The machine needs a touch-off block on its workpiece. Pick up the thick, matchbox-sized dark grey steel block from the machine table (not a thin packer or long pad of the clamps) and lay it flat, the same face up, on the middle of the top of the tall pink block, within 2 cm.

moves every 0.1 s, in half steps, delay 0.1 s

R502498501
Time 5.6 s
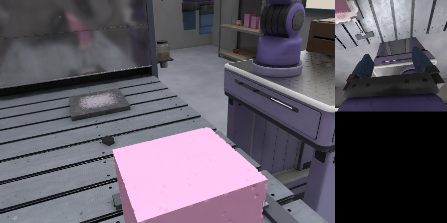C525 R520528445500600500465500594094e587414494

R491506506500502500500
R473520513500508500500
R453536523500512500500
R439548529500514500500
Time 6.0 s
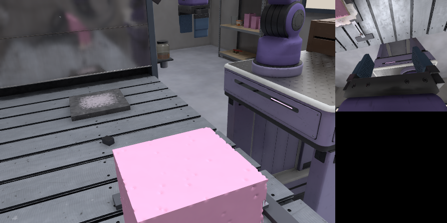C525 R516531447501600500468500595094e584415493

R428556534500516500500
R425558534499518502500
R424560536500518503500
R427560535502518501500
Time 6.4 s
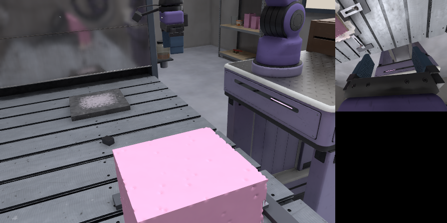C525 R500544454501600500480500598094e569420487

R427560535500520500500
R424562536499522502500
R425564534500522503500
R426566532502524501500
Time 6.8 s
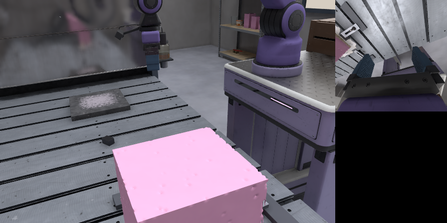C525 R483557461501600500496500600094e551428483

R428566534500524500500
R428566534499524502500
R429566532500524503500
R430568530500524503500
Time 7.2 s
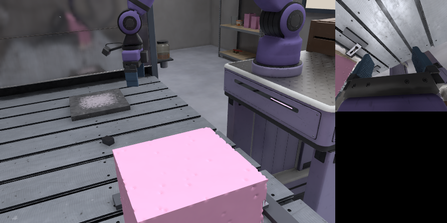C525 R467573469501600500514500599094e534440480

R433570530499524502500
R435572531500524500500
R436574530500522500500
R438574526499522502500
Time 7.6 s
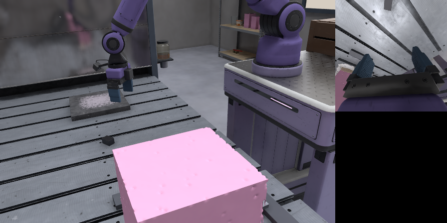C525 R451589475501600500532500595094e518455480

R440578528500522503500
R444580526500520503500
R448584524500520500500
R452588521500518500500
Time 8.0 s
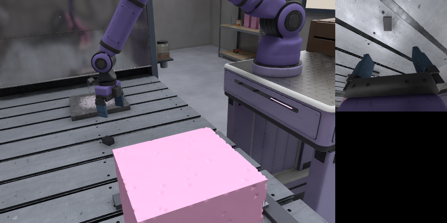C525 R438606481500600500546500589094e506473481

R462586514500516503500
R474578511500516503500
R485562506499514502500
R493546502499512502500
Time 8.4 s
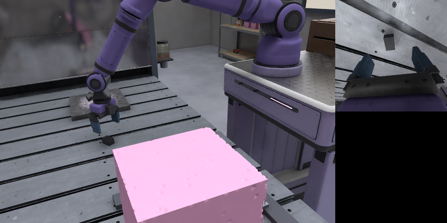C525 R431625484500600500557500582094e497492482

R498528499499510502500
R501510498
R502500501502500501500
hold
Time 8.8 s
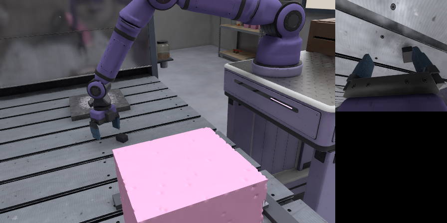C525 R430630485500600500562500579094e495498482

hold
hold
R525498506
R550500513
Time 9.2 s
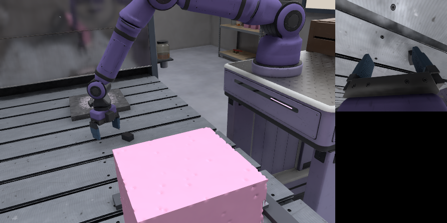C525 R430631485500600500561500579094e495498481

R570504517
R576510519500498500479
R562526516
R543540512500498500460
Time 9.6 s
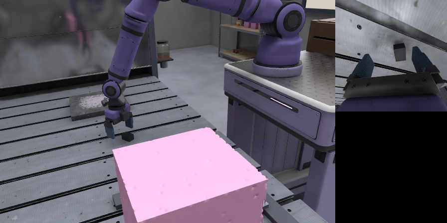C525 R445633489499600500561500579084e496492484

R525544506498500499478
R509532502
R503518500500500500500
R501504498
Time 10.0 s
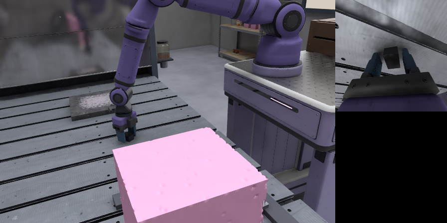C525 R449641490500600500561500579052e494496486

hold
R502498501500500500460
R502498501500500500460
R501498498500500500469
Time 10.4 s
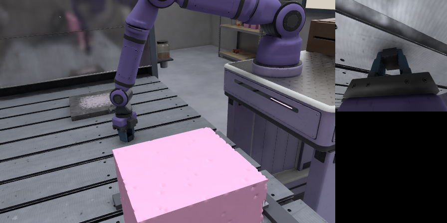C525 R449642490500600500561500580029e494497486

hold
R501494498
R504476495
R506456489
R509436477
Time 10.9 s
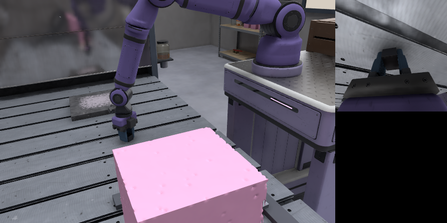C525 R449640489500600500561500580030e494496486

R513428465
R515432459
R515446464
R508468479
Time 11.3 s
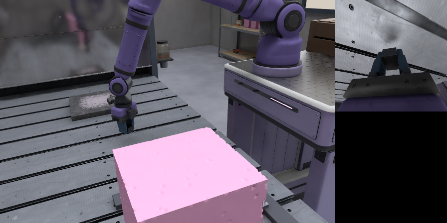C525 R452627483500600500561500580030e500484480

hold
hold
hold
hold
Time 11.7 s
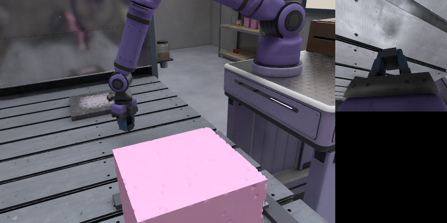C525 R452623480500600500561500580030e502481478

R503496500
R504494498
hold
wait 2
R508478483
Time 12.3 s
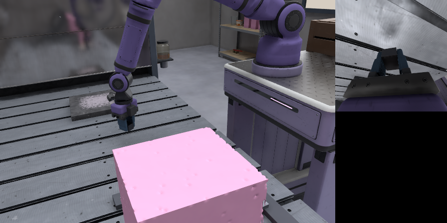C525 R453623480500600500561500580030e502481478

R516456462
R523436442
R526430432
R528426421
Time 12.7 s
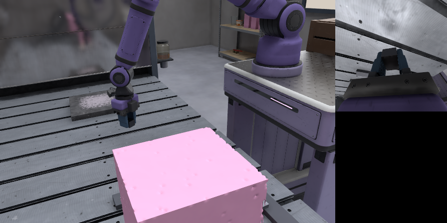C525 R456613471500600500561500580030e507474473

R532426417
R531428414
R534430413
R534432413
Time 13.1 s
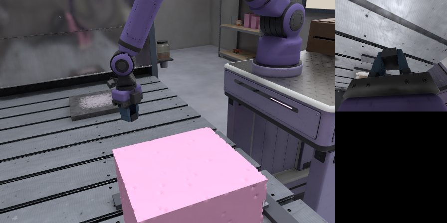C525 R462598453500600500561500580030e519463462

R533434412
R533436408
R532438409
R535438409
